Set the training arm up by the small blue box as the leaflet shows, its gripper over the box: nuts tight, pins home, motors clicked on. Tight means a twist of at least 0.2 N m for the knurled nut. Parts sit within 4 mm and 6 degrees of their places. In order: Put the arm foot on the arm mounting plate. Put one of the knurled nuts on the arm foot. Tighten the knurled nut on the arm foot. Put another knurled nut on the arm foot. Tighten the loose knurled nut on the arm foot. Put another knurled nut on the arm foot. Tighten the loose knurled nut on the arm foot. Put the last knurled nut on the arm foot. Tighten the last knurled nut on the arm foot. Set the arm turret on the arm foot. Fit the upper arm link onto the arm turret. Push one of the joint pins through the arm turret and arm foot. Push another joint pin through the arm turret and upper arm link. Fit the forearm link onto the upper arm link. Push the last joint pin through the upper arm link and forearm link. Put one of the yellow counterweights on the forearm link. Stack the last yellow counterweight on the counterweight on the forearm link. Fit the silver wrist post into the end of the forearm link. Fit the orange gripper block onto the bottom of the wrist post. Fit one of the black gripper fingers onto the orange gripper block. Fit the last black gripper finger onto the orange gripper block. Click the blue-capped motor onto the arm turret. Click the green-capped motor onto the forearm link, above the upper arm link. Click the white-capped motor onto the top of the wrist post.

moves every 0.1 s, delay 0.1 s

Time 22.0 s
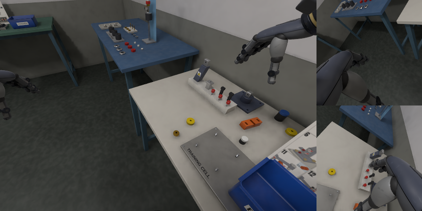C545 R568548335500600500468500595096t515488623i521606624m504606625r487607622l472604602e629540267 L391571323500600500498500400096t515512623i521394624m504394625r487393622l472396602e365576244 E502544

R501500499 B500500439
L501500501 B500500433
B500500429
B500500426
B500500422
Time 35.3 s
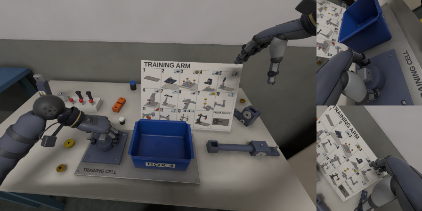C545 R568548335500600500468500595096t515488623i521606624m504606625r487607622l472604602e629540267 L447618315500600499402500480050t515486624i524421625m507421626r490457556l478459551e379599255 E502544

L500503500
L500503500
L500501499
hold
hold
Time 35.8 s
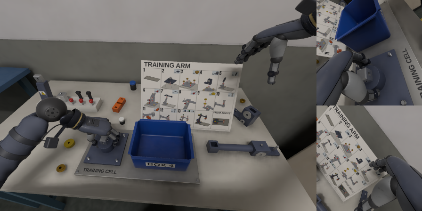C545 R568548335500600500468500595096t515488623i521606624m504606625r487607622l472604602e629540267 L447620315500600498402500480050t515486624i524421625m507421625r490457556l478459551e379600255 E502544

L500501500t502471493i498516497m499514496
Lt500490499i499505500m500505499
Lt500501500i500499500m500499500
L500501500t500502500i500498500m501498500
Lt500503500i500497500m500497500
Lt500503500i500496500m500496500
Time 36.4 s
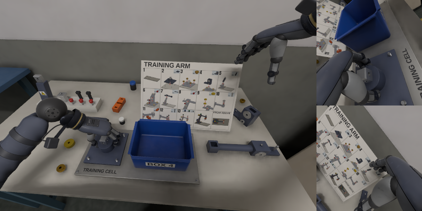C545 R568548335500600500468500595096t515488623i521606624m504606625r487607622l472604602e629540267 L447620315500600498402500480056t515489624i524418625m507418625r490457556l478459551e379600255 E502544

Lt500511499i500489500m500489500r500500503l500500503
Lt500508500i500492500m500492500r500501503l500501503
Lt500505500i499496500r500502507l501502506
Lr500501503l500501504
L500498500t500499500l500500503
